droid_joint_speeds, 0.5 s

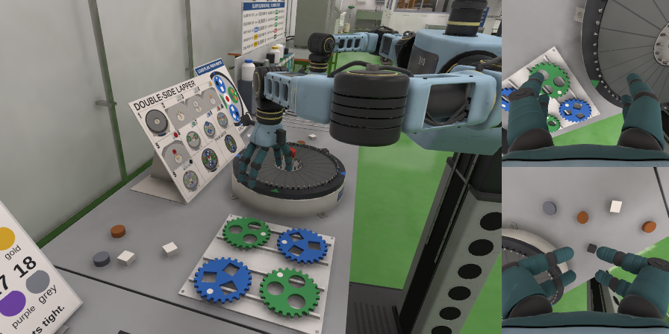R joints 71 88 -70 134 -89 91 2, 342 -310 153, 0 1 -100, -72 -69 0, 26, tips 19 -21 109, 19 21 109, -19 21 109, -19 -21 109. L joints 94 42 -99 107 -89 83 -64, 451 138 121, 0 -1 -100, -61 -79 0, 112, tips 19 66 131, 19 -66 131, -19 -66 131, -19 66 131. Torso joints 685. Base. Camera 376 834 503, 14 -87 -47, -98 -17 3

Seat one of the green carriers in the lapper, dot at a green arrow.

[0.01, 0.00, 0.01, 0.00, 0.01, 0.01, 0.00, 0.77, 0.000, 0.000, 0.000, 0.000, 0.000, 0.000, 0.000, 0.000, 0.000, 0.000, 0.000, 0.000, 0.02, 0.18, -0.09, -0.06, 0.00, -0.07, 0.22, 0.00, 0.000, 0.000, 0.000, 0.000, 0.000, 0.000, 0.000, 0.000, 0.000, 0.000, 0.000, 0.000, -0.004, 0.000, 0.000, 0.000]
